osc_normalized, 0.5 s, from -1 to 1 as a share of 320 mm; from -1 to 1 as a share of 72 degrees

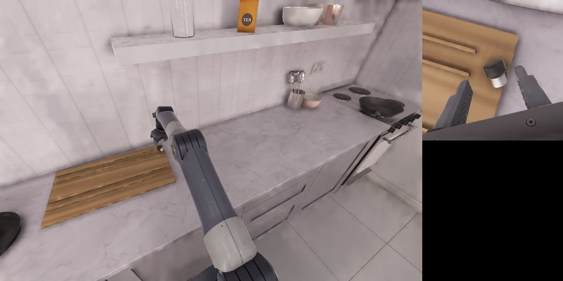R 805 23 80, 32 19 -93, 49 -87 -1, 56. Base. Camera 18 114 701, 69 -36 -63, -46 -89 0

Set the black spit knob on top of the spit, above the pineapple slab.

[0.016, 0.001, -0.032, 0.000, 0.000, 0.042, -0.02, 0.000, 0.000, 0.000]
